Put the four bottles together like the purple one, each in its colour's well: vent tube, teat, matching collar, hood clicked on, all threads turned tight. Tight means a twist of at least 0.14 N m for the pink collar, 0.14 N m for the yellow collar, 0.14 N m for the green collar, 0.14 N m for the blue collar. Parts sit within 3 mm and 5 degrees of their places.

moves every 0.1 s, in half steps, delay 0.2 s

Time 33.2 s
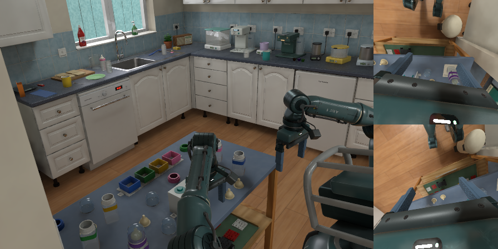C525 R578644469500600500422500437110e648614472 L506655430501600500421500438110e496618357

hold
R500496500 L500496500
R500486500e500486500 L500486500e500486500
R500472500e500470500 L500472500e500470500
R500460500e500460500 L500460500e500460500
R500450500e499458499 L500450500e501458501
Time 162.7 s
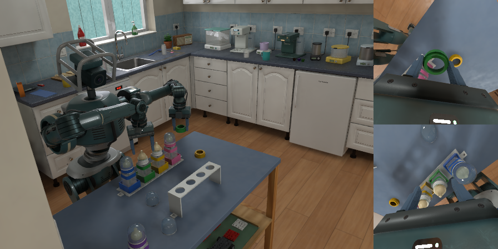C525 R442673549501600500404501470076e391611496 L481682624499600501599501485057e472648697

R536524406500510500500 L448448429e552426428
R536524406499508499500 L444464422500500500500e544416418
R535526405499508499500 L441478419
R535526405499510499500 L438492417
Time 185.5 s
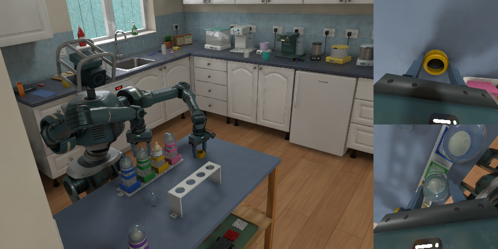C525 R437685564501600499400501501058e398608504 L506717611499600502425501433058e486647681

R498514496
R500500497
R500488497
R500476497
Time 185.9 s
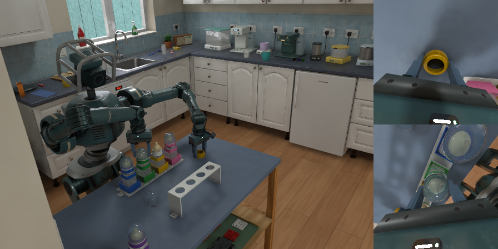C525 R437685563501600499400501501058e398608504 L506717611499600502425500433058e486647681

R499478499
R500488500
hold
hold
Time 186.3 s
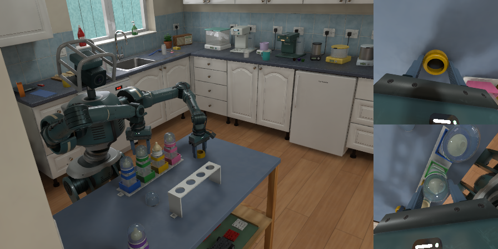C525 R437682563501600499400501500058e397607504 L506717611499600502425501433058e486647681

hold
R499516499
R499530499500500500514 L500500500
R499524499 L500490500
R500508500 L500476500500496500500
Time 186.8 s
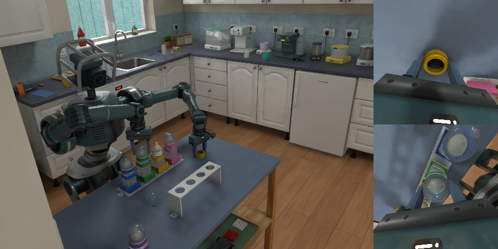C525 R437684563501600499400501500058e398608504 L506717611499600502425500433058e486647681

L500452494500484500500
R500498500500500500504e500500500 L496430486500472500500e504480496
R501488499e496492502 L492418474500466500500
R500474500e492486503 L487414461500464500500
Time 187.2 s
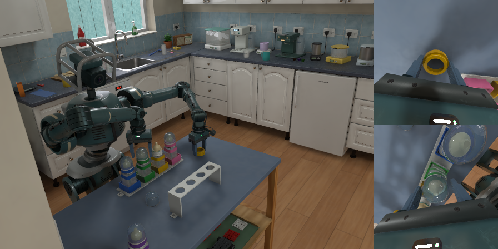C525 R437686563501600499400501500075e398608504 L506709611499600502431500427058e486645681

R500454500e487482502 L478422450500464500500
R501440499 L469428442500464500500
R504444490 L456436439501464499500
R506458476500498500500 L445446439500464500500
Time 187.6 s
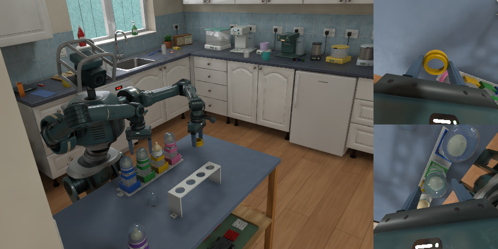C525 R437678563501600499400501500076e395604504 L502691601499600501454501411058e491639673

R515478451 L436454442500464500500
R523494429 L428462446501464501500
R527512414 L420468452500464500500e513468441
R529524405 L414472460500464500500e507462444
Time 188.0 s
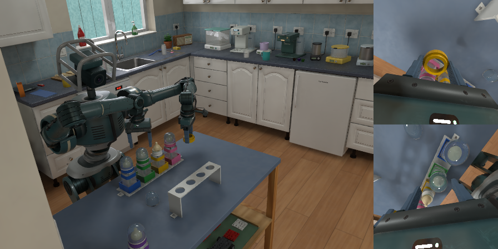C525 R439670555501600499400501499076e390605499 L489679588499600502480501402058e496633660

R529530405500498500500 L411472471499462501500e503466449
R529538408 L408474479499462501500e499464453
R526550418 L412480493501464501500
R522564425 L419488503500464503500
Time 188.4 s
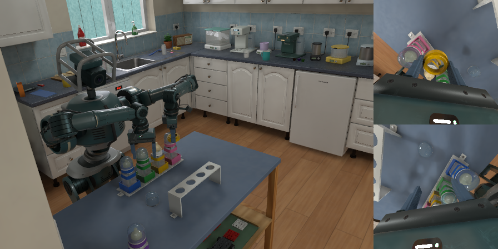C525 R446676535501600500400501498076e385612491 L469673580499600501507501400058e497625648

R517574445 L441502509499466501500
R512576465499498499500 L461514510499472501500
R506564481 L482516508501484501500
R502550491 L494514503
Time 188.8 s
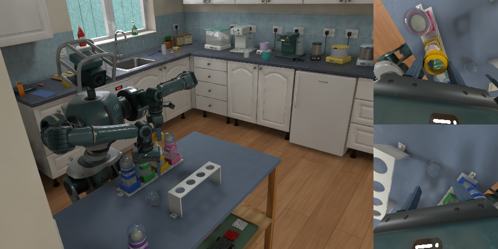C525 R450688521500600500400500498076e385620487 L455671581498600501530502405058e496621643

R503532497 L500508500
R500518500
R500508500
hold
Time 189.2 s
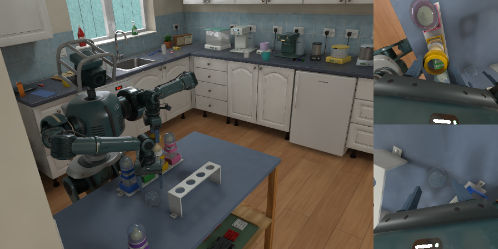C525 R451700518501600499400501497076e386626486 L452674582498600502537502407058e496621642

hold
hold
hold
R497522503 L504524498508490510500
R494546503 L508546497515480519500
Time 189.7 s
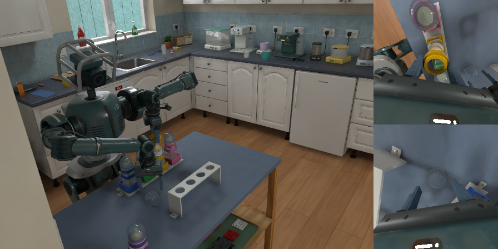C525 R450701518501600499400501497076e386626486 L452674582498600502537502407058e496621643

R497558500 L508548497519478520500e508526488
R500552500 L504540498519476517500
R499538501 L500528500515472508500
R500524500500500500475 L499518501510468498500
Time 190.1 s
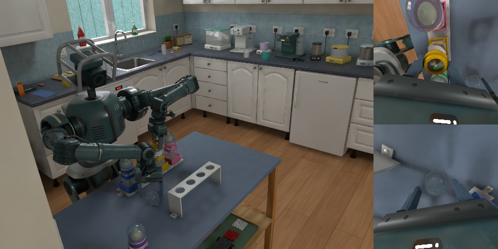C525 R450712519501600499400501497076e388631485 L454683581482598513550521416058e498627640

R501512499 L496510502505466494500
R500506500 L493506505502468491500
L495506506495472488500
L495506506488476481500
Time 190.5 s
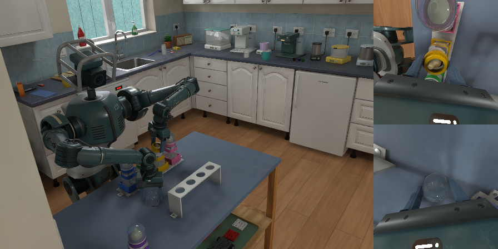C525 R450715519501600499400501497058e389633485 L453686582482597514570523432058e498627640

L497508503485478478500
L500508500485472481500e493482510
L500504500492442488500e493480507
L500502500498412493500
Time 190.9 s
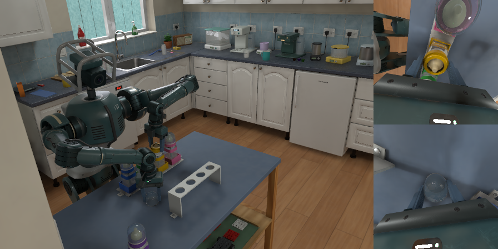C525 R450715519501600499400501497053e389633485 L452688582495600502584505446058e497624643

L500500497501400499500
L501500499500398500500e494484500
L501502499501396499500
L501502499503396500500
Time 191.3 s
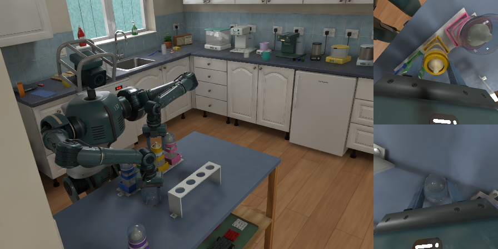C525 R450715519501600499400501497053e389633485 L452688582498600499599502515058e496621643

L501500499501396501500e493484499
L500500500501396499500
L499500499501396499500
L499502499501396499500
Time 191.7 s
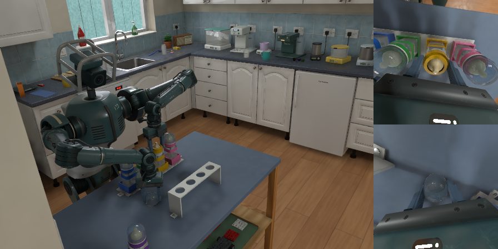C525 R450715519501600499400501497053e389633485 L452688582499600500559501581058e495617642

L501502499501396499500e491478495
L501500499501396499500
L500500500500396500500
L500502500500404500500
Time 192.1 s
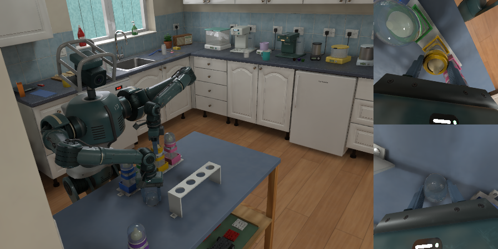C525 R450715519501600499400501497053e389633485 L452689582500600501483499599058e493613641

L500506500501440499500
L500508500500484500500
L500508500500518500500e500500497
L500506500499546501500e500500500
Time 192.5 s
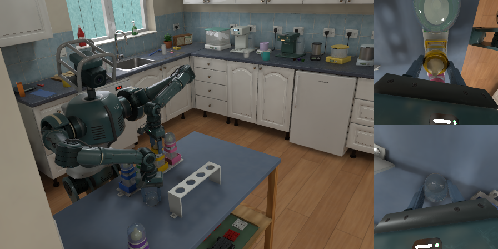C525 R450715519501600499400501497053e389633485 L452689582499600502441498581058e493612641

L500506500499574501500
L500506500499594501500
L500506500499602501500
L500506500499606501500
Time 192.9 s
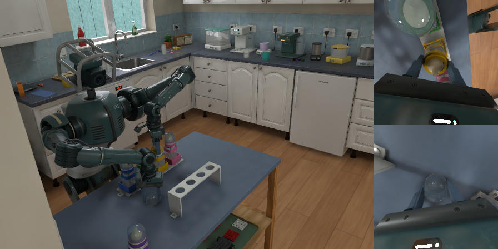C525 R450715519501600499400501497053e389633485 L452690582500600501488499599058e493614641

L500506500499606501500e507518504
L500506500499604501500
L500506500499606501500
L500506500499606501500
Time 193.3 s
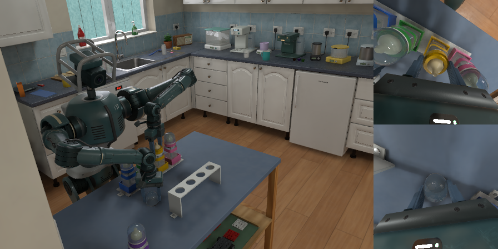C525 R450715519501600499400501497053e389633485 L452690582499600500554501584058e495617642

L500506500499606501500e504514501
L500506500499604501500
L501506499499606501500
L501506499499606501500
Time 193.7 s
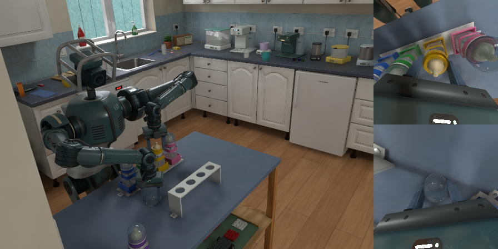C525 R450715519501600499400501497053e389633485 L452690582498600499599502512058e496621643

L501506499499604501500e503514497
L501506499499604501500
L501506499499604501500
L501506499499606501500
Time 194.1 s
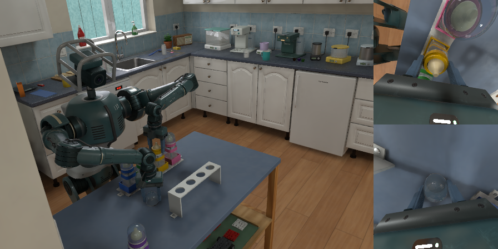C525 R450715519501600499400501497053e389633485 L452690582497600500584502446058e497624643

L501506499499606501500e504512498
L501506499499606501500
L501506499497606500500
L501506499497606503500e501512496
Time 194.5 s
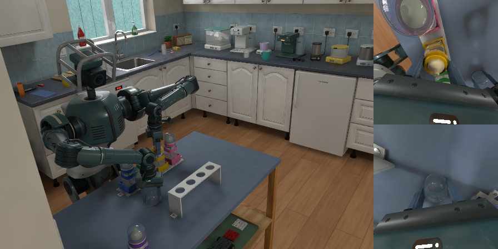C525 R450715519501600499400501497053e389633485 L453690582497600501522502402058e498627642

L500506497497604503500
L500506497497606500500
L500506497497606500500
L500506497497606503500e503510500
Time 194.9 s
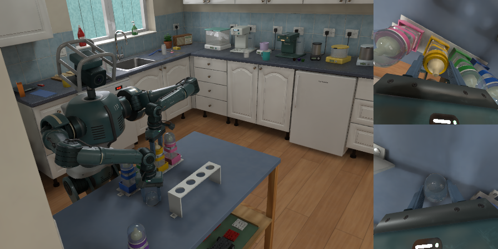C525 R450715519501600499400501497053e389633485 L452690582498600502438500421058e499630641

L500506497497606503500
L500506497497604503500
L499506499497604503500
L499506499497600503500e501508501
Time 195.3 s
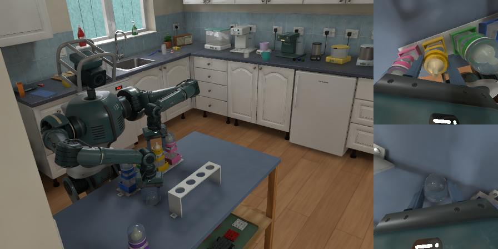C525 R450715519501600499400501497053e389633485 L453690582499600503401499488058e499632640

L499506499499574501500
L499506499499542501500
L499506499499520501500
hold
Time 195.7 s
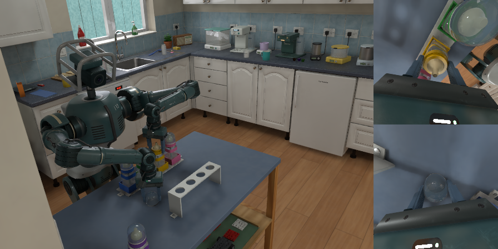C525 R450715519501600499400501497053e389633485 L452690582500600502409499541058e499633639

hold
L500504497500502503510
L500504497500502503509
L500504500
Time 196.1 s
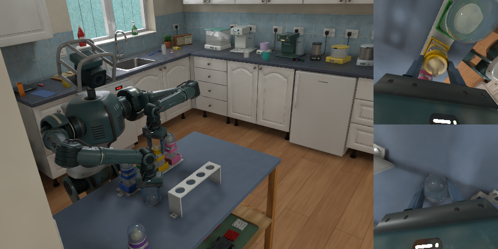C525 R450715519501600499400501497053e389633485 L452691581499600502410498543063e499633639

hold
L499500501500492500500
L500500500500456500500
L500500500500416497500
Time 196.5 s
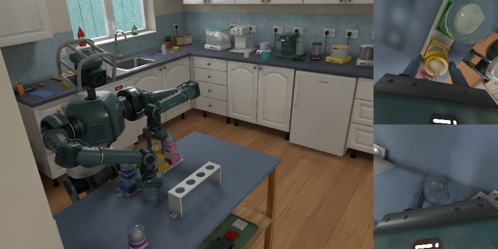C525 R450715519501600499400501497053e389633485 L452691581499600502409498541067e499633640

L500500500500400497500e497486500
L500500500501396499500
L500498500501396499500
L500500500500396497500e499486504
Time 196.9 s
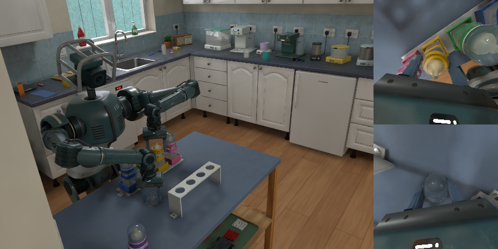C525 R450715519501600499400501497053e389633485 L452691581499600502402499483067e499632640

L500500500500396497500
L500500500501396499500
L500500500501396499500
L500500500501396499500e496486499
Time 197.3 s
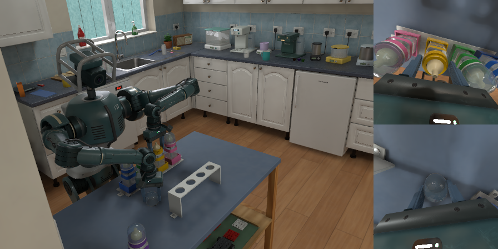C525 R450715519501600499400501497053e389633485 L452691582499600502452501412067e499629640

L500500500501398499500
L500500500501396499500
L500500500500396497500e497486503
L500500500500396497500
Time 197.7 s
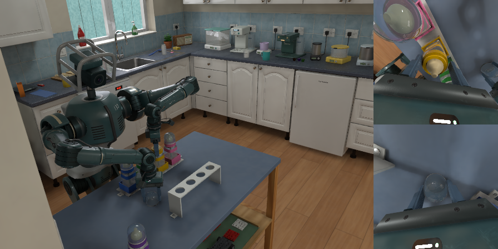C525 R450715519501600499400501497053e389633485 L452691582498600502519502402067e498627640

L500500500501396499500
L501500501500396500500e494486503
L501500501500396500500
L500498500501396499500
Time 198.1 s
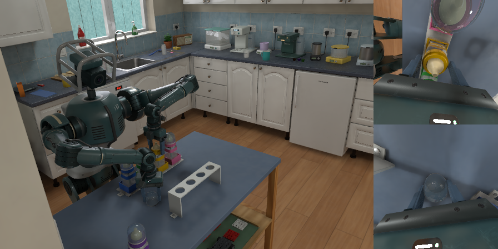C525 R450715519501600499400501497053e389633485 L452691582498600501589502454067e497624641

L500500500501396499500e496486499
L500500500501398499500
L500500500501396499500
L500500500500396500500e493484502
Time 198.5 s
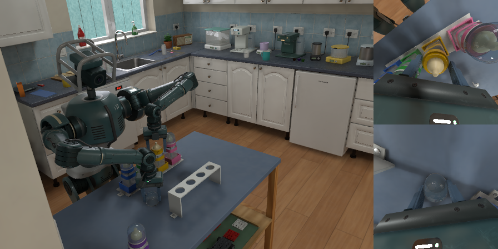C525 R450715519501600499400501497053e389633485 L452691582498600501598501521067e496622641

L500500500500396500500
L500498500501396499500
L500500500501396499500
L500500500501400499500e494480503
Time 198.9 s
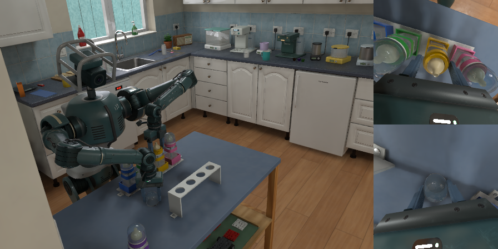C525 R450715519501600499400501497053e389633485 L452691582498600501553500585067e495619641

L500500500500420500500
L500500500500442500487
L500500500500462500500
L500500500500478500500
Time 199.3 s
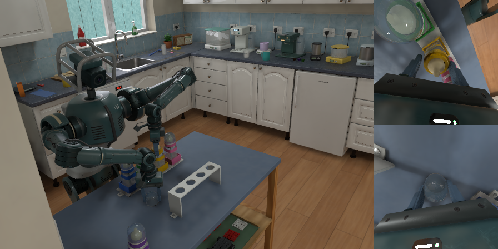C525 R450715519501600499400501497053e389633485 L452691582498600501489499599067e494615641

L500500500500490500500
hold
hold
hold
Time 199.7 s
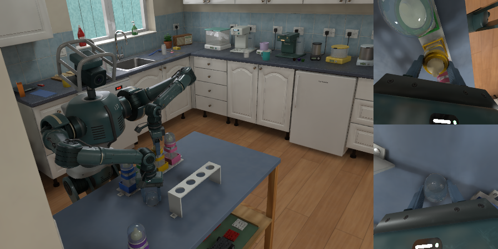C525 R450715519501600499400501497053e389633485 L452691582498600501474499597057e494615641

hold
L500500500500522500500
L500500500500548500500
L500502500499572501500e503508500
L500502500499592501500
L500502500499600501500
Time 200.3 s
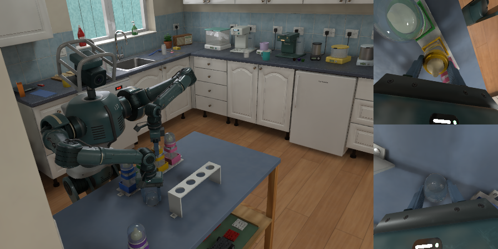C525 R450715519501600499400501497053e389633485 L452691582498600501507499600057e494616641

L499502499499600501500
L500502497499600501500e504512498
L500502497499602501500
L500502500499602501500
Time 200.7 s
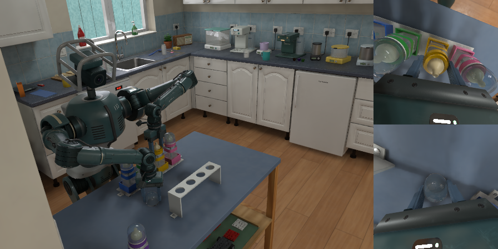C525 R450715519501600499400501497053e389633485 L452691582498600501574500567057e496619641

L500502500497600503500e504514504
L500502500497602503500
L499502499499602501500
L499502499499602501500e504514498
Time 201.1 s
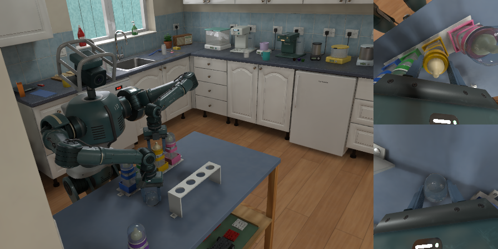C525 R450715519501600499400501497053e389633485 L453691582498600501600502496057e497623641

L499502499497600503500
L500502500497600503500e502510504
L500502500499602501500
L500502500499602501500
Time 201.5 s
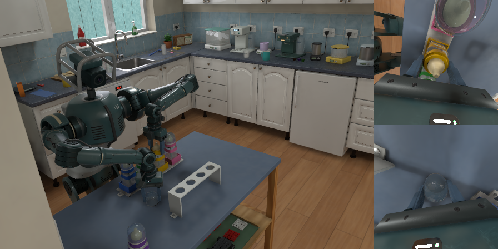C525 R450715519501600499400501497053e389633485 L452691582498600501576502434057e497625641

L500502500499602501500
L501502499499602501500e503510500
L501502499499600501500
L501502499499600501500
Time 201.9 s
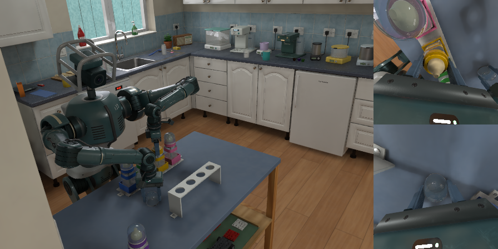C525 R450715519501600499400501497053e389633485 L452691582498600501498501400057e498628641

L500502500499600501500e503508503
L500502500497604500500
L500502500497602500500
L501502499499602501500e503510500
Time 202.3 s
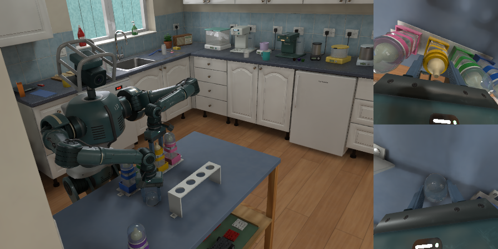C525 R450715519501600499400501497053e389633485 L452691582498600501429500429057e499630641

L500502497499602501500
L500502497499600501500
L500500497497598503505e500510500
L500500500499574501500
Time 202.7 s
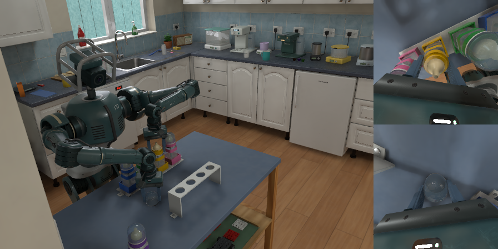C525 R450715519501600499400501497053e389633485 L452691582499600501400499497059e499633640

L500500503499542501500
L500500503500522500500
L500500500500510500500
hold
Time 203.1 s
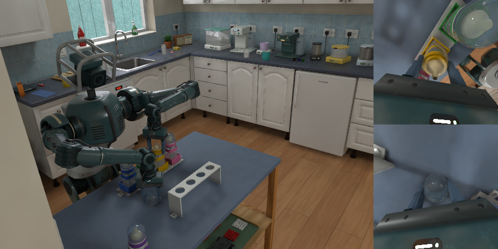C525 R450715519501600499400501497053e389633485 L452691582498600501405498532058e499634641

hold
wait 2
L500500500500522500500
L500500500500538500500
L500500500500528500500
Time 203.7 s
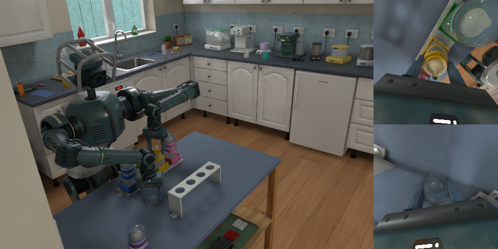C525 R450715519501600499400501497053e389633485 L452691582498600501406498535058e499634641

hold
L500500500501504501500
hold
hold
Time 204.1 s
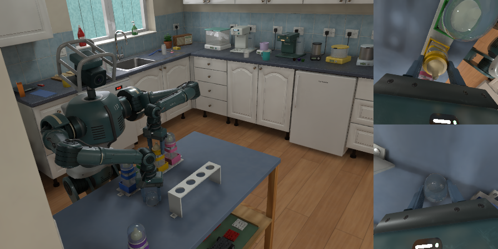C525 R450715519501600499400501497053e389633485 L452691582499600501413498548057e499634640

L500500500499504501513
hold
hold
hold
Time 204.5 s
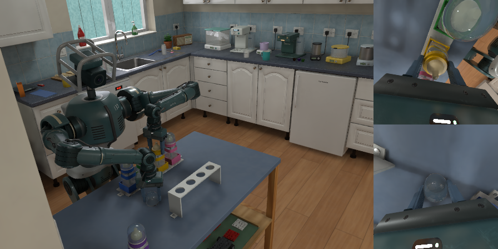C525 R450715519501600499400501497053e389633485 L452691582498600501413498549062e499634640

hold
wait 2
L500494500
L500488500
L500478500e496484499
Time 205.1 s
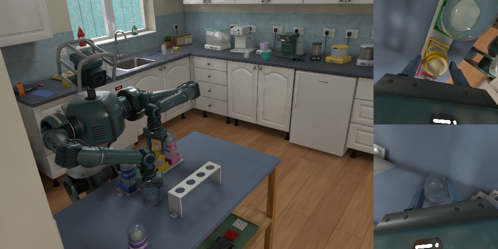C525 R450715519501600499400501497053e389633485 L452691582498600501414498550070e499634641

L500468500e494476500
L500458500
L500452500
L500454500501496499500
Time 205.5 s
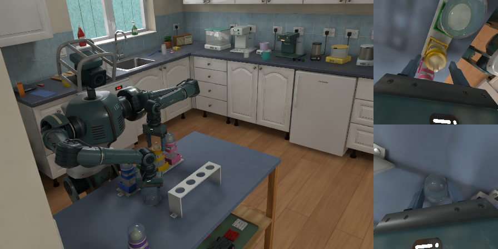C525 R450715519501600499400501497053e389633485 L452684582498600501414498550070e499630641

L501462501501492499500
R500490500 L509470505500482500500
R501476501500498500500 L518476510499470501500
R509456508500484500500 L529480518500464500500
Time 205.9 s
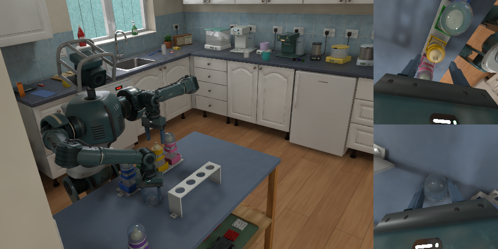C525 R450715519501600499400501497053e389633485 L453675582498600501410498544070e498626643

R518440516500472500500 L538484526500464500500e491500551
R530432532500466500500 L547488532500464500500e489504563
R538432548500464500500 L554490535500464500500
R540438560500464500500e543470542 L556492537501464499500
